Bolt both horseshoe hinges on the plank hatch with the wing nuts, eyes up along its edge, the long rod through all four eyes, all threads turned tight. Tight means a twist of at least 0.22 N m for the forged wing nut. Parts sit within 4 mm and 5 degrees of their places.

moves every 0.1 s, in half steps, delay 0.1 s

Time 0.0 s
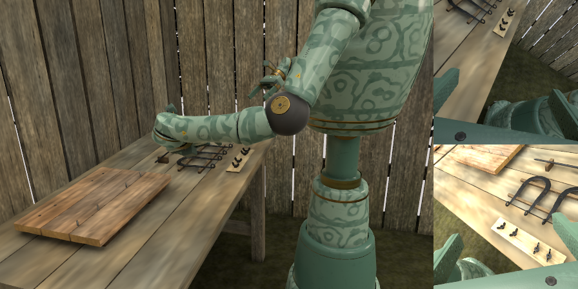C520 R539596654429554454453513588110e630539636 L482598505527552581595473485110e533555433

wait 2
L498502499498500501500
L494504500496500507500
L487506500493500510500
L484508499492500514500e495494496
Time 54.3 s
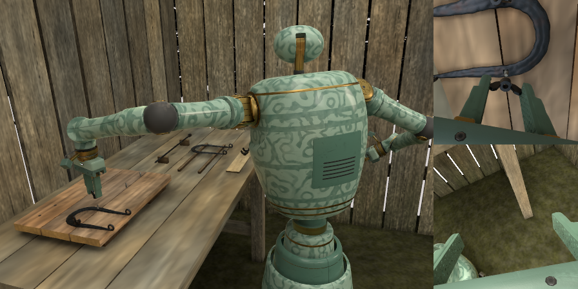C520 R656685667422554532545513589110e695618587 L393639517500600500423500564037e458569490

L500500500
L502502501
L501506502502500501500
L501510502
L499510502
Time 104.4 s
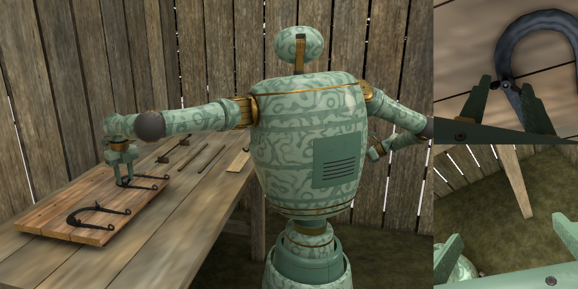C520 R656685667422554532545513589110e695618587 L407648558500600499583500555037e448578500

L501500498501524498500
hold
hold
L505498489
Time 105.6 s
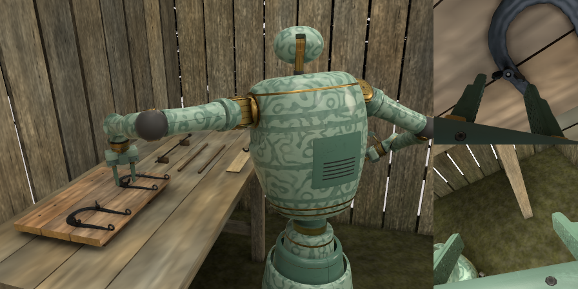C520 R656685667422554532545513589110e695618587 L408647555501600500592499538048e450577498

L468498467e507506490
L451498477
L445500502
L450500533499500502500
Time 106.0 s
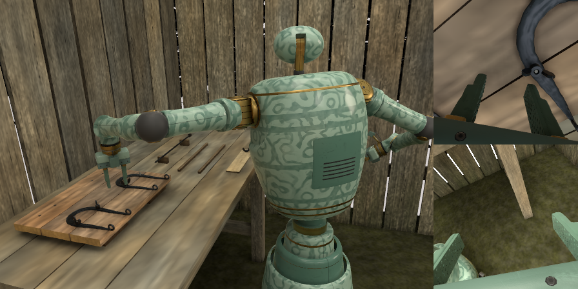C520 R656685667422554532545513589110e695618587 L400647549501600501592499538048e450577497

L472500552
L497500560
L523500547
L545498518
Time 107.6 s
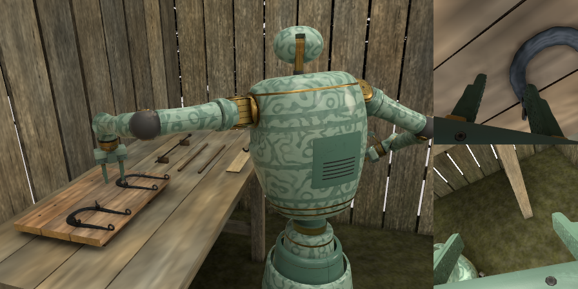C520 R656685667422554532545513589110e695618587 L398647561500600500592500538047e444579506

L545498461e532496451
L528498442
L501500440
L472500456
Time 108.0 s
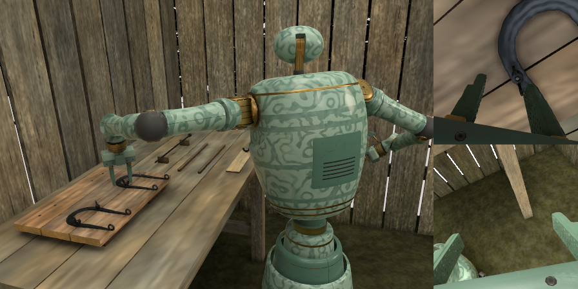C520 R656685667422554532545513589110e695618587 L405647553499600501592500538048e449577498

L454500486
L448500520
L461500547
L484500560
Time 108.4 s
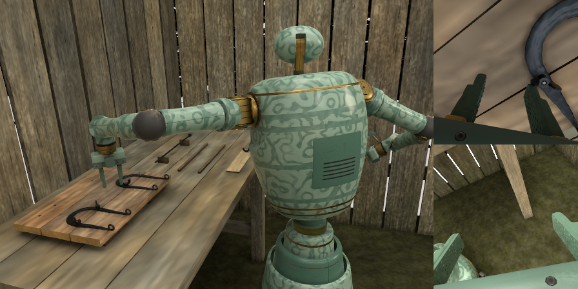C520 R656685667422554532545513589110e695618587 L396647552501600500592499538048e448577500

L511500553
L538500532
L550498501
L549498469e528494456
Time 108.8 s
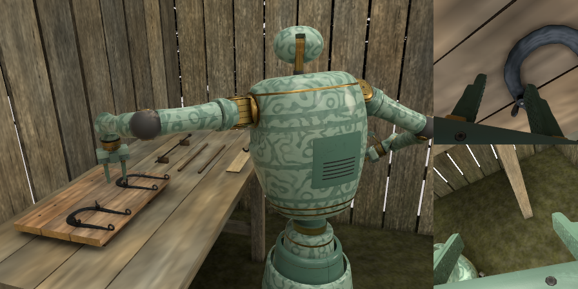C520 R656685667422554532545513589110e695618587 L400648561500600500592500538047e444578506

L533500447e534498450
L506500437e529496461
L480500450
L456500478
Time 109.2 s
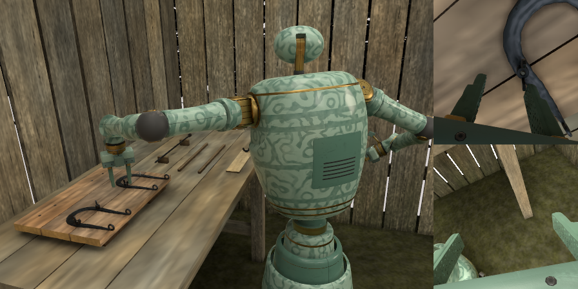C520 R656685667422554532545513589110e695618587 L403647550500600501592500538048e451577496

L450500512
L456500541
L479500556
L505500560
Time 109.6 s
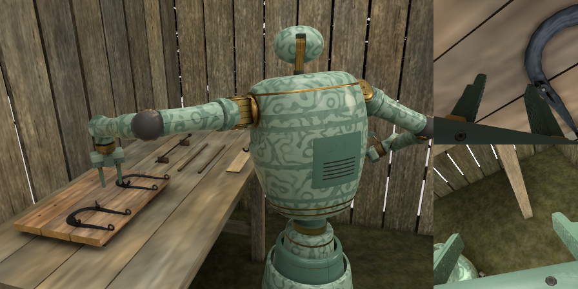C520 R656685667422554532545513589110e695618587 L395648554500600500592499538048e446578502

L531500535
L549498498
L549500483
L538502493
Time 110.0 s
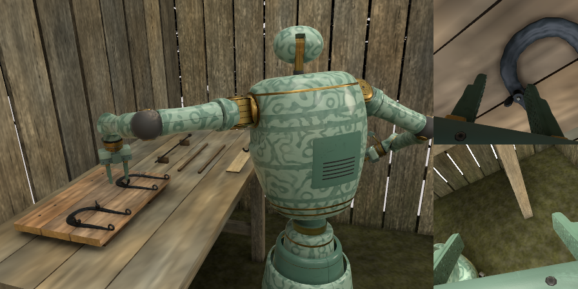C520 R656685667422554532545513589110e695618587 L402648559499600500592501538047e445578504

L525504499
L514504494e508506488
L509502490
L504500495
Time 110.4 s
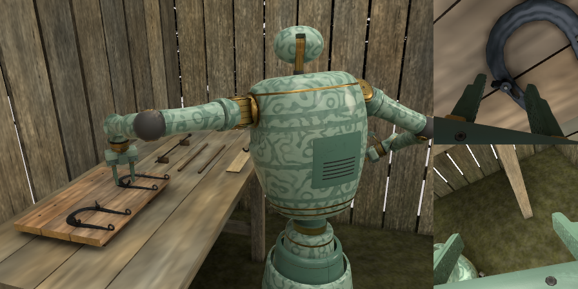C520 R656685667422554532545513589110e695618587 L407649558499600500592500538048e448578500

hold
hold
hold
hold
L501500498
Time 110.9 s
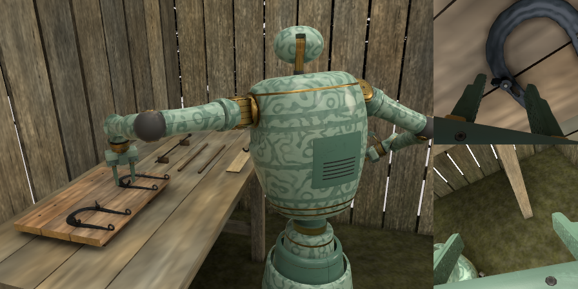C520 R656685667422554532545513589110e695618587 L407649558500600500592500538048e448578500

hold
hold
hold
L498500499
L498500501500500500478
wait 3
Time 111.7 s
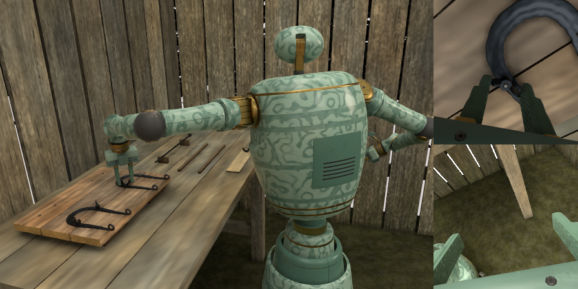C520 R656685667422554532545513589110e695618587 L407649558500600500592500538036e448578500

L498498499500508500500
L498498499500546500500
L498498499502588501500
L498498499502608501500e499494502
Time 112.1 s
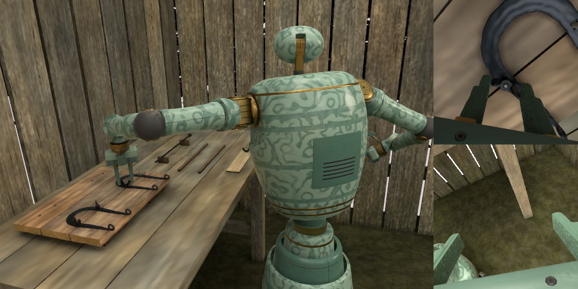C520 R656685667422554532545513589110e695618587 L407649558500600500599500517036e448577500

L498498499500610500500
L498498499500602500500
L498498499502586501500
L498498499502564501500
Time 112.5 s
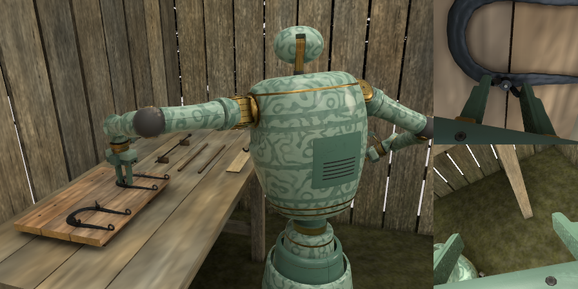C520 R656685667422554532545513589110e695618587 L407649558501600500579500439036e448575501

L498498499500546500500e500502500
L498498499500536500500
L498498499500532500500
L498498499500530500500
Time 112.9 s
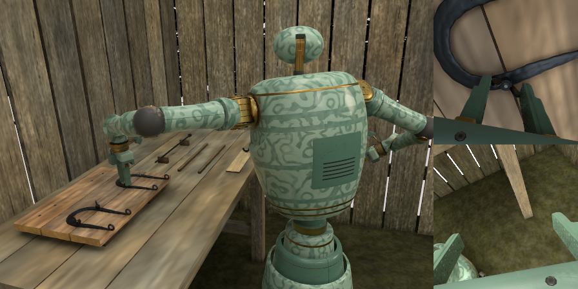C520 R656685667422554532545513589110e695618587 L407649558501600500558499419036e447575501

L498498499502530501500
L498498499502524501500
L498498499499516502500
L498498499501512502500
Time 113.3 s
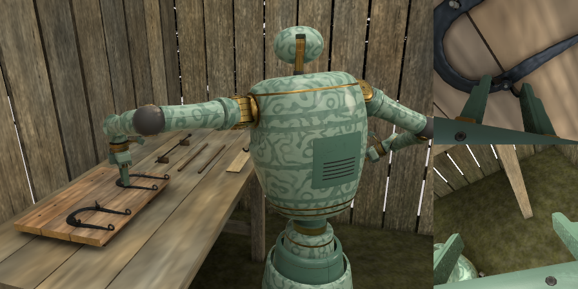C520 R656685667422554532545513589110e695618587 L407649558501600500544499410036e447574501

L498498499502512501500
L500500500500500500500
hold
hold
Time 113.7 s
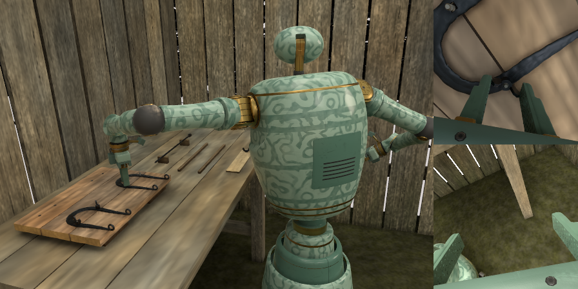C520 R656685667422554532545513589110e695618587 L407649558501600500542499409036e447574501

hold
hold
L500500500500498500512
hold
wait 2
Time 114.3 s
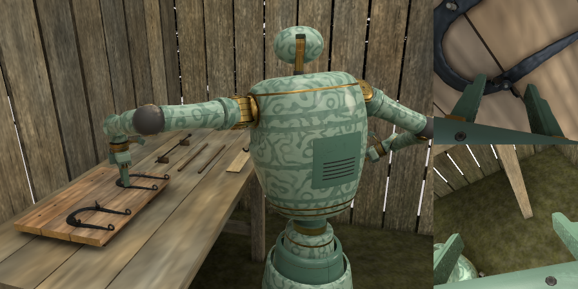C520 R656685667422554532545513589110e695618587 L407649558501600500543499410048e447574502

L501498498
L500478500
L501452502
L513442525501494502500
L527448554505488506500
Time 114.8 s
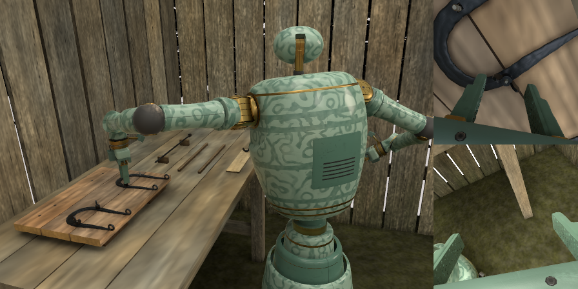C520 R656685667422554532545513589110e695618587 L407642559501600500544500410048e448572501

L541460579508482509500
L547472592512480510503e482520524
L554480598517478512500e481522528
L556484598522478511500e481522530
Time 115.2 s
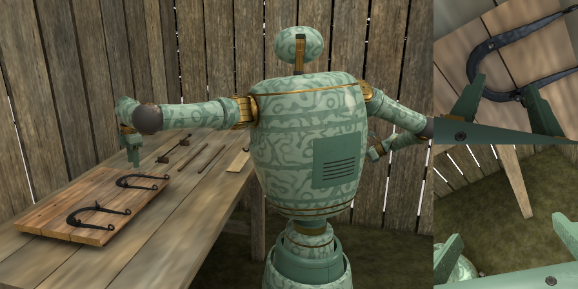C520 R656685667422554532545513589110e695618587 L415635574495600505554507416051e446574504

L561488596524480509500
L563488596527480506500
L568490592525480501500
L573492591524480497500
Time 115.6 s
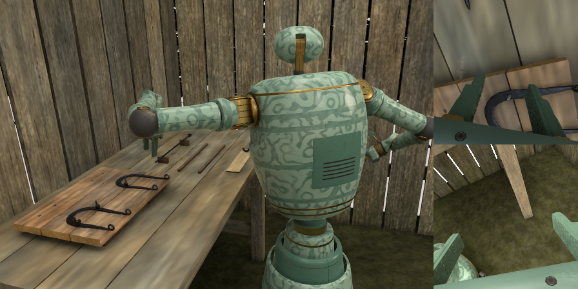C520 R656685667422554532545513589110e695618587 L427632595485597520565525428051e441578511

L574494587521482492500
L577494584519482487500
L580496581513482483500
L585496578508482481503
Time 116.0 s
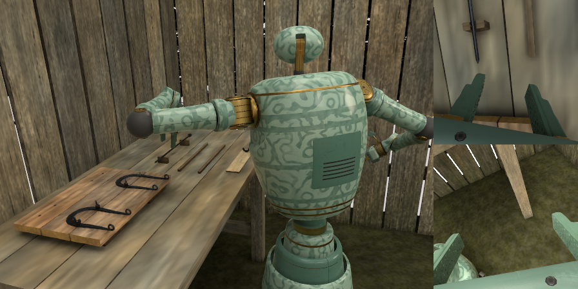C520 R656685667422554532545513589110e695618587 L446630616487593534577531444051e435584530

L586498574506482481500
L589500573504484480500
L590504567499484481500e504520604
L594506564493482481500e512516612
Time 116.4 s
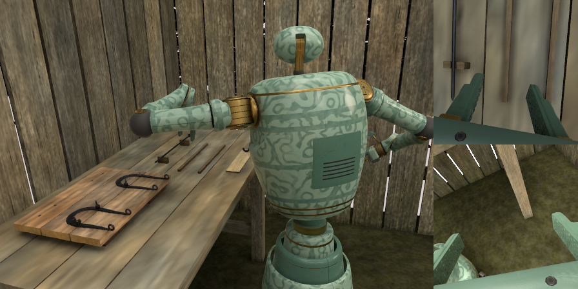C520 R656685667422554532545513589110e695618587 L465630633496593536587520456054e434590552

L595508560488482484500
L596510556485482487500
L597512552480482490500
L596514548477480493500
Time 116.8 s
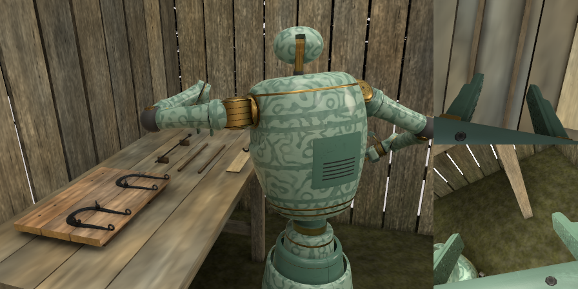C520 R656685667422554532545513589110e695618587 L483632644502596528594508466054e439592571

L597516544476480495500
L600520543477480499500
L599526538479480502500
L596532535483480501500
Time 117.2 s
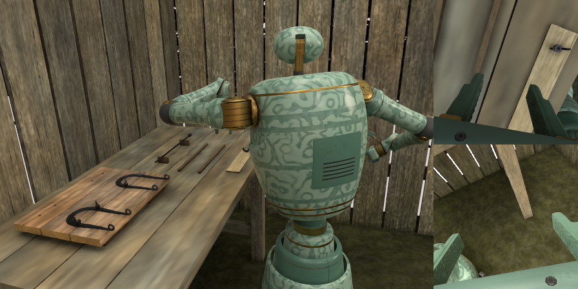C520 R656685667422554532545513589110e695618587 L507637655502600509598499482054e458593601

L587536530489482501500
L576536525493486502500
L554538516498490501500
L529542509499494502500
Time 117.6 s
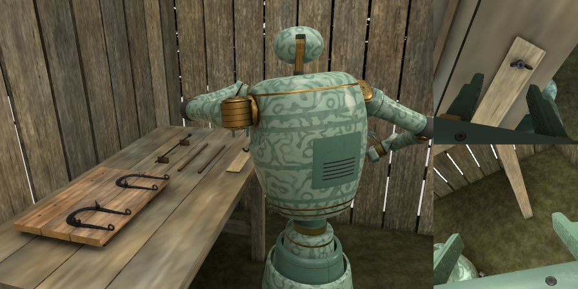C520 R656685667422554532545513589110e695618587 L523644661501600500600499493054e471596610

L508530502
L502514499
hold
hold
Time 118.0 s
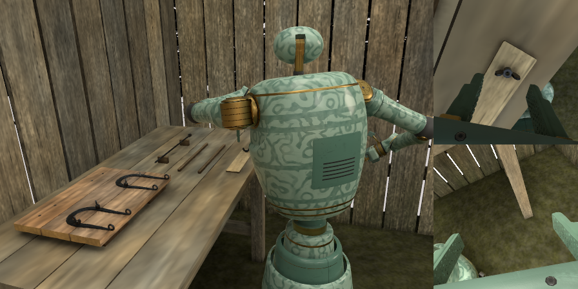C520 R656685667422554532545513589110e695618587 L527650662500600500600500496054e475599612

L498498499
hold
hold
L498498501
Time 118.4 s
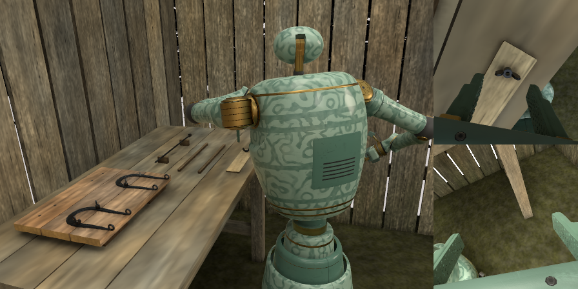C520 R656685667422554532545513589110e695618587 L527650662500600500600500496054e474599612

hold
hold
hold
L506524495
